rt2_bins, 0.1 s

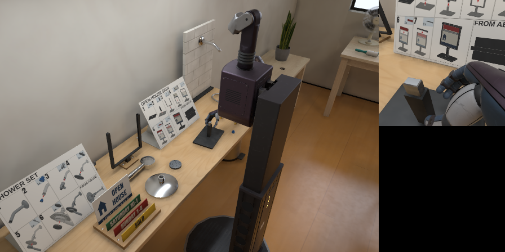R 349 -318 76, -15 67 -73, 99 13 -9, 36, tips 12 15 105, 18 64 105, 3 64 105, -10 64 102, -23 66 92. Base. Camera -391 1053 1161, 45 -68 -58, -83 -56 3

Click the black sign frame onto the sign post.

0 128 129 144 128 128 128 138 128 128 128 128 128 128 128 128 128 128 128 128 128 128 128 128 128 128
